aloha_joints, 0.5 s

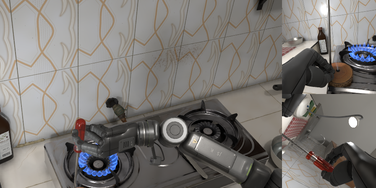R joints 85 2 -58 48 -61 31 37, 713 142 287, 88 48 -3, -48 88 -1, 17, tips 18 31 124, 23 64 126, 6 62 125, -10 43 56, -22 41 51. L joints 61 38 -65 85 14 -39 91, 690 167 31, 49 -42 -76, -87 -32 -37, 0, tips 14 -42 124, 22 -51 126, 4 -50 125, -13 -51 122, -28 -53 109. Torso joints 265. Base. Camera 45 472 1016, 63 -47 -63, -53 -84 9
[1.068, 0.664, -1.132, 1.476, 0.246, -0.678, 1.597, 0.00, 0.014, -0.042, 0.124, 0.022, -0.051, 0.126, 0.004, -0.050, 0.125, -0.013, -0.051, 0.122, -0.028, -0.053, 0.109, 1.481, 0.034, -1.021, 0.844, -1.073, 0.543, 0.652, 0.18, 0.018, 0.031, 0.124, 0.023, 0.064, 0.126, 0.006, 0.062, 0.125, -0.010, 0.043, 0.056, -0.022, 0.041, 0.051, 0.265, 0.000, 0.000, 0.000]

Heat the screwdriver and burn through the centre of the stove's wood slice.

[1.064, 0.662, -1.134, 1.471, 0.246, -0.676, 1.598, 0.00, 0.015, -0.045, 0.123, 0.021, -0.048, 0.125, 0.004, -0.049, 0.125, -0.013, -0.051, 0.122, -0.028, -0.053, 0.109, 1.545, 0.088, -1.109, 0.780, -1.147, 0.390, 0.815, 0.02, 0.019, 0.056, 0.114, 0.022, 0.051, 0.122, 0.005, 0.051, 0.121, -0.010, 0.043, 0.056, -0.022, 0.041, 0.051, 0.265, 0.000, 0.000, 0.000]
